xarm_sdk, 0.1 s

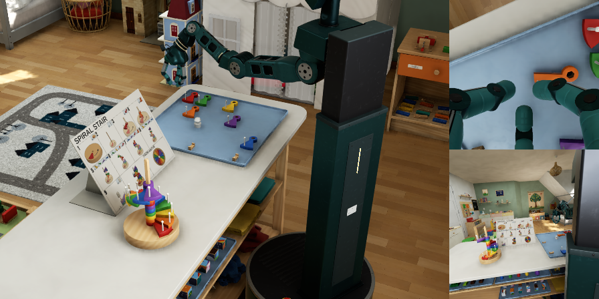R 692 202 164, 7 5 -100, -37 -93 -8, 21, tips 0 -19 153, 16 9 152, -17 10 153. Base. Camera -1414 1463 1327, 69 -50 -52, -58 -81 1
arm.set_servo_cartesian([692.1, 202.0, 164.5, -175.6, -2.6, -21.9])
arm.set_gripper_position(124)
arm.move_thumb(0.0, -19.1, 152.5)
arm.move_index(16.4, 9.5, 152.2)
arm.move_middle(-16.5, 9.5, 152.8)
base.move(0.0, 0.0, 0.0)

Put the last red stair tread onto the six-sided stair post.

arm.set_servo_cartesian([730.5, 155.4, 130.6, -170.0, -8.6, -30.5])
arm.set_gripper_position(125)
arm.move_thumb(0.0, -18.6, 152.5)
arm.move_index(16.3, 9.8, 152.2)
arm.move_middle(-17.4, 9.5, 152.8)
